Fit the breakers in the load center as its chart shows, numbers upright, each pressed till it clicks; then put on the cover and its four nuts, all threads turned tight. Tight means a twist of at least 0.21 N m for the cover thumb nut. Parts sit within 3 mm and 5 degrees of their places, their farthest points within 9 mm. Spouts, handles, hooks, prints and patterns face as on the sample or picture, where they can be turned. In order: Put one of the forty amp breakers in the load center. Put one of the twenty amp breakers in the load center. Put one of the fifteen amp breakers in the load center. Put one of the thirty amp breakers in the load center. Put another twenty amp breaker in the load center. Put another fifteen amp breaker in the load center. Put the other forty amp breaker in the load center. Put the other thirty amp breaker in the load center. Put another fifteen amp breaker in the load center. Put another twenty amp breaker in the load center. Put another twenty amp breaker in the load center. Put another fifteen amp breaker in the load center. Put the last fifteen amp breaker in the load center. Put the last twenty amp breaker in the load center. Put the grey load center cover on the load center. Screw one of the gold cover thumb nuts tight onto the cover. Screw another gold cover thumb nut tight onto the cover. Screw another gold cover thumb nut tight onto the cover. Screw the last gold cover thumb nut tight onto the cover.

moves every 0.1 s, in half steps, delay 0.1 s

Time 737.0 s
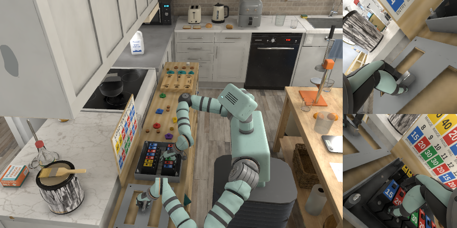C536 R480775513499600502401499513042t511511604i518566605m503567605e508713581 L451783450500600500599500487010t511473606i517450607m503450607e516751387

R502504503t500499500i500499500m500500499 L499454503
R504500502i500501500m500501500 L501426502t500491498
R504494502t500499500i500502500m500502500 L505404504t502486496i500505499
R506474501t500499500i500503500m500503500 L510410520t502490497
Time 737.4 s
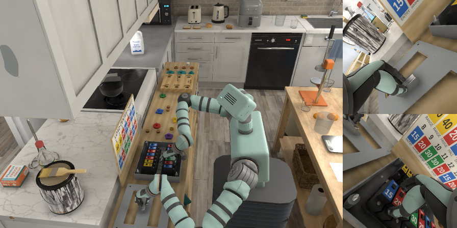C536 R480775513500600502401500513045t511508604i517566605m503567604e508712581 L450774450500600500599500487005t509470605i517452607m503453606e514746386

R504452507t500498500i500503500m500503500 L513426544t500499500
R505448537498510501500t501494500i500508500m500507500 L520456573499498503500t499503501
R507454571500522500500t501495500 L526484597t499503501e447504569
R507470597499532498500 L526496609499498503500
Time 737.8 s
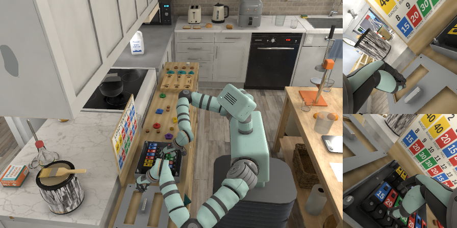C536 R481767516499600502401499516052t511506604i518571605m503571605e510706584 L453759459499600500599501488000t510464604i517455606m503455605e506737391

R506488614499536498500 L527498611499498503500
R507496621500538500500m501501501 L529496610499498503500t500501500
R510498621500538500500 L529496607501498502500
R510498621500538500500 L528498605501498502500e470498599
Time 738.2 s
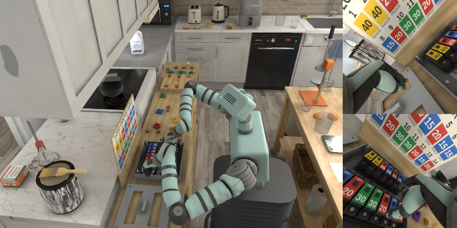C536 R481764540500600501409500541060t512503604i518576605m503576605e521701600 L458759483497600499599503490000t510466604i517455606m503455605e494737410

R509500620500540500500 L528498605501498502500e476498605
R506500619501540502500 L528496605502498503500e483492605
R506498619503538501500 L527498603500498504500e492490604
R508496618502538499500 L526498602e500490602
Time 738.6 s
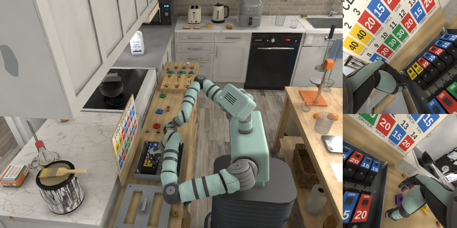C536 R483764566500600500425500566060t512503604i518576605m504576605e536700614 L463759507495600499600505492000t510466604i517455606m503455605e488734433

R508498618500538500500 L525500593501498502500e508494595
R508498618501538502500 L519508568
R508502611501536502500 L514514541
R506534584502528499500 L507510515
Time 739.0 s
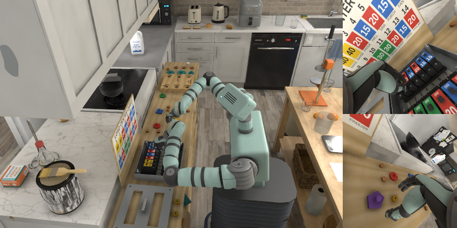C536 R484764594500600499447500585060t512503604i518576605m504576605e550699622 L468760528494600498600506493000t510466604i517455606m503455605e489732453

R504564554502520499500
R501566528 L501498497
R502552506501502502500
R503528498
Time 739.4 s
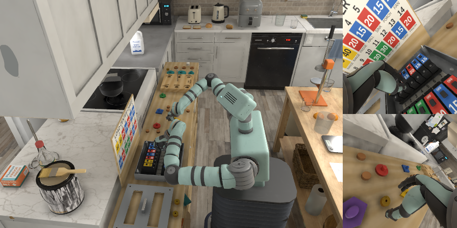C536 R484776608500600499461501592060t512503604i518576605m504576605e552704624 L468762530494600499600506493000t510466604i517455606m503455605e490733455

hold
hold
hold
hold
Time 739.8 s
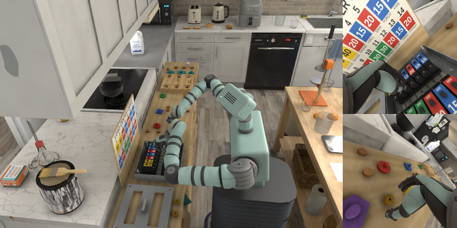C536 R484780608500600500461500592060t512503604i518576605m504576605e551706624 L469762530494600499600506493000t510466604i517455606m503455605e490733455

hold
R500496496 L501498494
hold
R501496494 L501496494
hold
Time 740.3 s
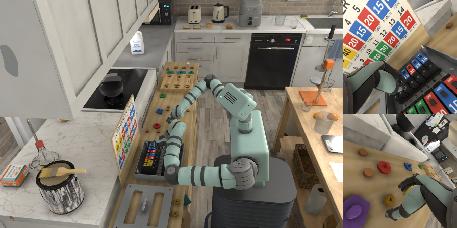C536 R484780608500600500461500592060t512503604i518576605m504576605e551706624 L468762530494600499600506493000t510466604i517455606m503455605e490734455

hold
hold
L497498476t503505500i500495499m500495500
L490498450t503511501i501488500m500489501
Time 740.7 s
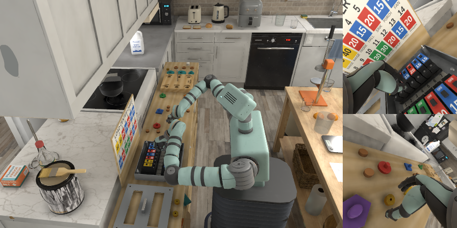C536 R484780607500600500461500592060t512503604i518576605m504576605e551706624 L468762529494600499600506493000t510466604i517455606m503455605e490733455

L485498420502502499500t502515500i500485499m500485500
L480500397501502497500i500488500
L476502387501502497500t500507500
L475500386499502498500e514522392
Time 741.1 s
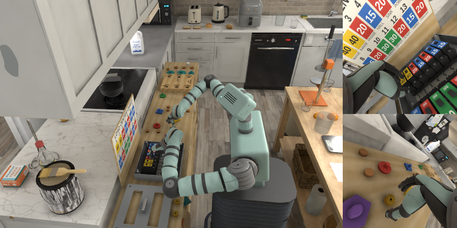C536 R484780607500600500461500592060t512503604i518576605m504576605e551706624 L464762510495600500600505492027t512480604i517441605m503441605e488735438

L476500383498504497500
L476502383
L476502383501502497500
L476500383500502496500
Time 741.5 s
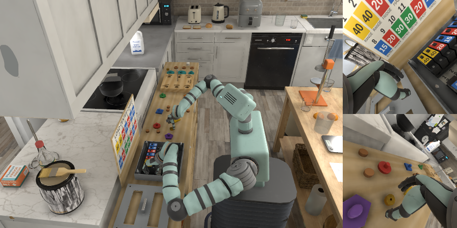C536 R484780607500600500461500592060t512503604i518576605m504576605e551706624 L458763485496600500599503489030t512482605i517440605m503439605e494739413

L474500384498502497500
L476504387499502498500e558504419
L477518396499502498500
L481534410499502498500
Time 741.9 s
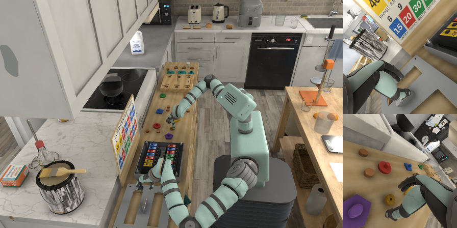C536 R484780607500600500461500592060t512503604i518576605m504576605e551706624 L454764462499600500599501488030t512482605i517440605m503439605e506739392

L490544447
L497544481500500500500
L501528497
hold
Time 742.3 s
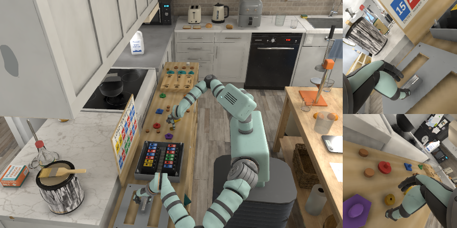C536 R484780607500600500461500592060t512503604i518576605m504576605e551706624 L451774449500600500599500486030t512482605i517440605m503439605e515742384

hold
L503496501
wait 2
L501496502
hold
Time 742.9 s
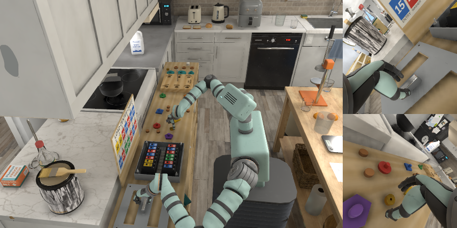C536 R484780607500600500461500592060t512503604i518576605m504576605e551706624 L451775449500600500599500487030t512482605i517440605m503439605e515743384

L503498501
hold
hold
hold
L502512499
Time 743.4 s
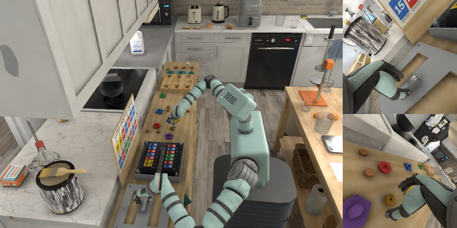C536 R484780607500600500461500592060t512503604i518576605m504576605e551706624 L451775450500600500599500487030t512482605i517440605m503439605e515743384

L501528497
L501530497
L502526499
L503516501
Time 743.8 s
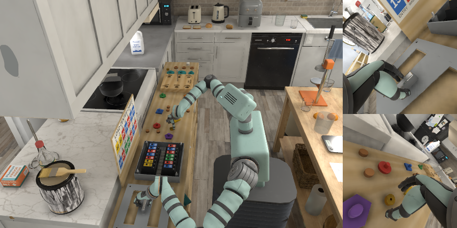C536 R484780607500600500461500592060t512503604i518576605m504576605e551706624 L450781449500600500599500487030t512482605i517440605m503439605e516746385

L503506501
L502502499
hold
hold
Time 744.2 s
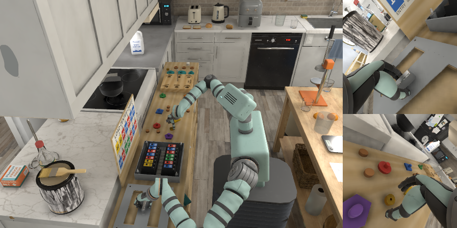C536 R484780607500600500461500592060t512503604i518576605m504576605e551706624 L450783449500600500599500487030t512482605i517440605m503439605e516747385

hold
Lt500491501i501505501m500506501
hold
Lt501490500i501505500m500506501
Lt502490499i500505500m500506501
Lt501493499i500505500m500506500
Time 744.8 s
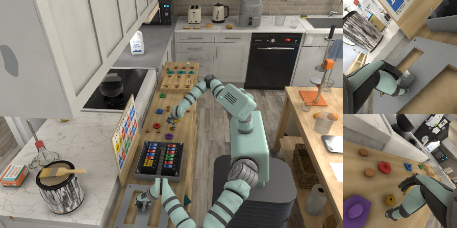C536 R484780607500600500461500592060t512503604i518576605m504576605e551706624 L450783449500600500599500487017t513474605i518444606m503445606e516747385

Lt501490498i500505500m500507499
Lt501486496i500506499m500508498
Lt501483495m500508498
Lt501482494i499506499
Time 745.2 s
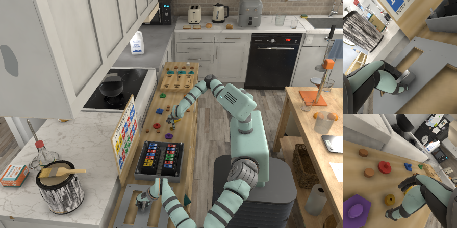C536 R484780607500600500461500592060t512503604i518576605m504576605e551706624 L450783449500600500599500487010t513470605i519448607m503448607e516747385

Lt500482494m500508497
Li499506499m500509497
Lt499483494
L503496501
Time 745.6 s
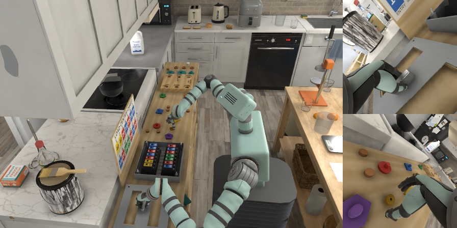C536 R484780607500600500461500592060t512503604i518576605m504576605e551706624 L450783449499600500599501487009t513469605i518447607m502448608e516747385

L503482501
L502466499
L502444499
L503424501
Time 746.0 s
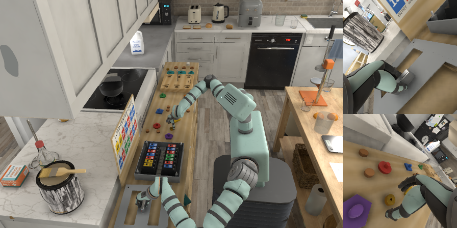C536 R484780607500600500461500592060t512503604i518576605m504576605e551706624 L451781449500600500599500487009t512469605i518447607m502447608e516746384

L503418501
L503424501
L502440499
L502456499
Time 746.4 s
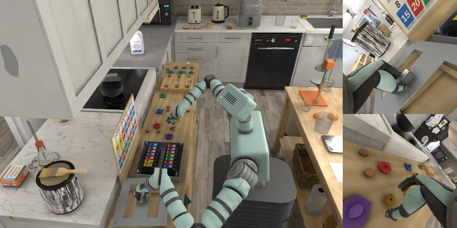C536 R484780607500600500461500592060t512503604i518576605m504576605e551706624 L451764449500600500599500487009t512468605i518446608m502447608e513737384

L502474499
L503488501
hold
hold
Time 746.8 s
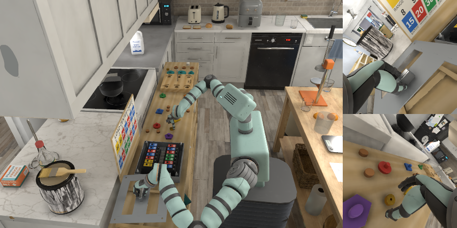C536 R484780607500600500461500592060t512503604i518576605m504576605e551706624 L451759449500600500599500487009t512468605i518446608m502447608e512733384

L507494519
L513494544501502502500
L519496571500502504500e462518545
L524496591500502504500e452520563
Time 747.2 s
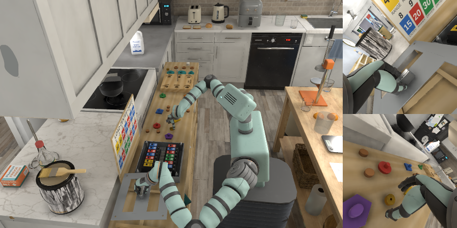C536 R484780607500600500461500592060t512503604i518576605m504576605e551706624 L452759454499600500599501486009t512468605i518446608m502447608e509734386

L527494603500502504500
L529492607500502504500
L531494606502502503500
L528494605503502505500
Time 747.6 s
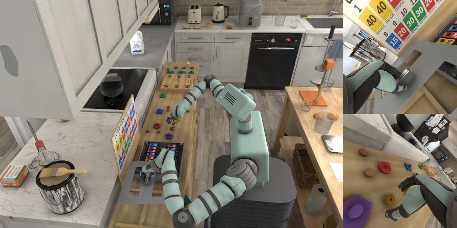C536 R484780607500600500461500592060t512503604i518576605m504576605e551706624 L457759476496600500599504485009t512468605i518446608m502447608e498736402

L528494605502502506500
L530494604502504506500e473506600
L530494604
L530496604502502503500
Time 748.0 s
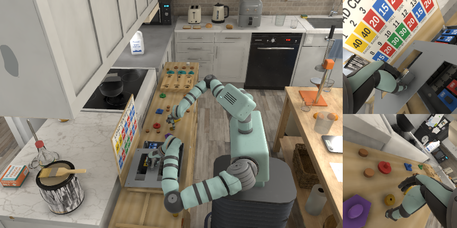C536 R484780607500600500461500592060t512503604i518576605m504576605e551706624 L462759500492600501598508483009t512468605i518446608m502447608e490736423

L528496601503502505500
L527496592503502505500
L521504567502502503500
L514512541
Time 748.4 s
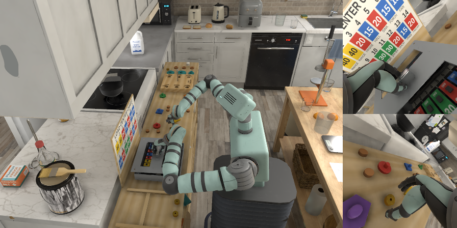C536 R484780607500600500461500592060t512503604i518576605m504576605e551706624 L467759521490599502598511482009t512468605i518446608m502447608e488735445

L508506516
L503498501
hold
hold
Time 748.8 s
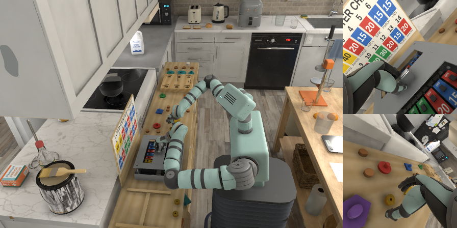C536 R484780607500600500461500592060t512503604i518576605m504576605e551706624 L469762529489599502598512482009t512468605i518446608m502447608e489736450

hold
hold
hold
L504492495
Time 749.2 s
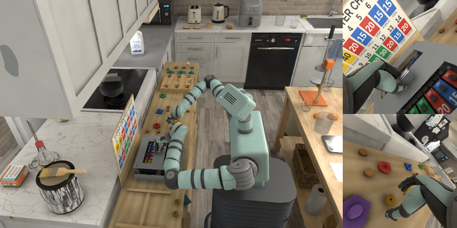C536 R484780607500600500461500592060t512503604i518576605m504576605e551706624 L469762529489599502598512481009t512468605i518446608m502447608e489736450

hold
L502494496
hold
hold
L503508498
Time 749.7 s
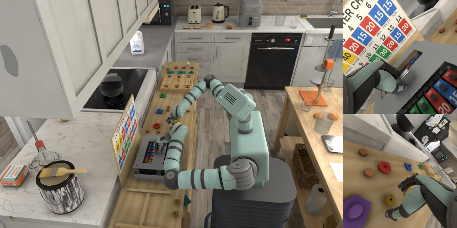C536 R484780607500600500461500592060t512503604i518576605m504576605e551706624 L469762529489599502598512481009t512468605i518446608m502447608e489736450

L503522498501500502500
L501522497
L502516496
L503512498
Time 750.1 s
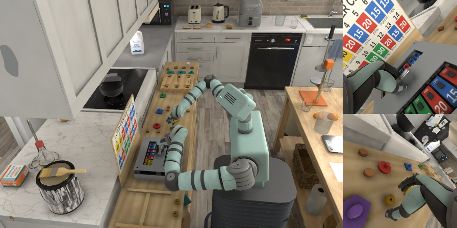C536 R484780607500600500461500592060t512503604i518576605m504576605e551706624 L469766529488599503598512482009t512468605i518446608m502447608e490739449

L503510498
L503510498
L503512498
L501510497
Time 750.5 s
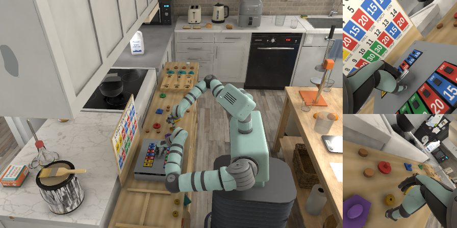C536 R484780607500600500461500592060t512503604i518576605m504576605e551706624 L469770529488599503598512481009t512468605i518446608m502447608e490741449

L501506497
L502502496
hold
L503494498
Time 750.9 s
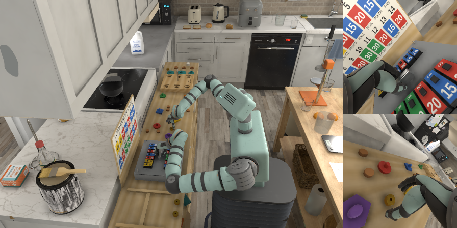C536 R484780607500600500461500592060t512503604i518576605m504576605e551706624 L469773529488599503598512482009t512468605i518446608m502447608e491742449

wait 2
Rt501499501i500502501m500501500
Rt501495501i501507501m500504500
Rt500490500i502509500m501509500
Rt500489499i502510499m501512500
Rt500492498
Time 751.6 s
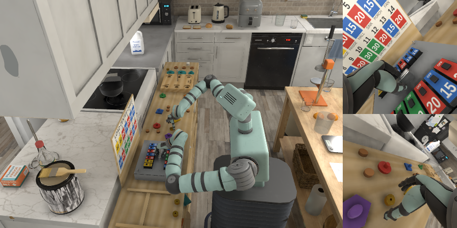C536 R484780607500600500461500592071t513497605i519583606m504580606e551706624 L469773529488599503598512482009t512468605i518446608m502447608e491742449

hold
hold
Rm501501500
hold
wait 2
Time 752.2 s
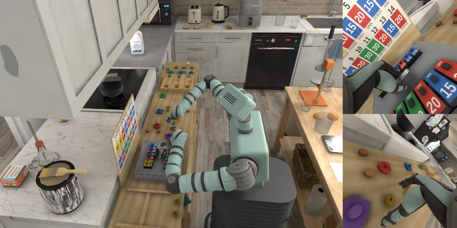C536 R484780607500600500461500592080t513490603i520587605m506589606e551706624 L469773529488599503598512482009t512468605i518446608m502447608e491742449

hold
R502494499t500502501i501500500 Lt497498499
R502480499t500511501i500494500m500494499 L503498498t499499499i500503499m500504498
R502462496t500517501i500489500m500489499 L503502498t500499500i500499500m500499500
R502444496i500490500m500489500 L503500498t500499499
R502440499t500511500i500490500m500487501 L502492496t501500500i500497500m500497500
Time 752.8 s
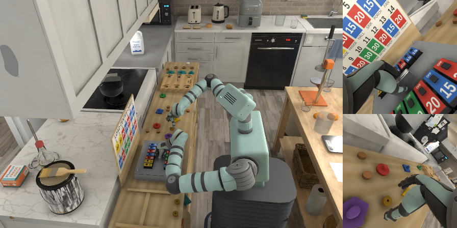C536 R484776607500600500461500592070t513499605i520580606m506584605e552704624 L469773529488599503598512482011t512471605i518446607m502448608e491743449

R502486499i500489500m500488500 L502472496500502500500t500501500i500497500m500497500
R501540497t500506500i500496500m500489500 L504454488500506500500t500503500i500496500m500496500
R499552498i500496500m500495500 L514456451499528498500t500507500i500495499m501495499
R502538499t500503500i500499500m500499500 L527468412500552496500t500512499i500493498m501492498
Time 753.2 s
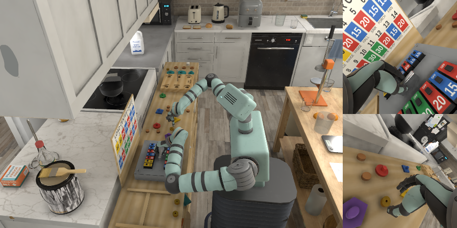C536 R484776607500600500461500592045t513511604i520569606m506568605e552704624 L470767527488599503596512476017t512472605i518442607m502443608e490740448

R503516493t501509499i500495499m500497499 L535482386498566494500t500512499i500494498
Rt500501500i500499500m500498500 L536492378497572495500m501495498
R503496498t500508499i500495499m500495499 L538496379495572496500i500499500m501498499e554510345
Rt500496500i500501500m500501500 L539498381492572495500m500500499e569500358
